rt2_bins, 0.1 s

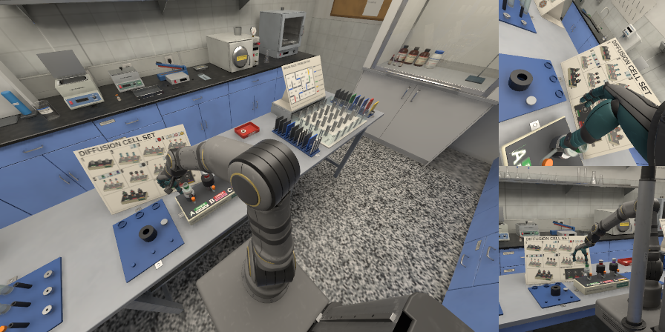R 477 114 174, -1 -1 -100, 88 48 -1, 70, tips 13 -2 104, 17 81 106, 3 81 105. Base. Camera 2 110 697, 54 -42 -73, -61 -79 0

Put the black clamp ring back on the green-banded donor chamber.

0 125 145 123 128 128 119 30 128 128 128 128 128 128 128 128 128 128 128 128
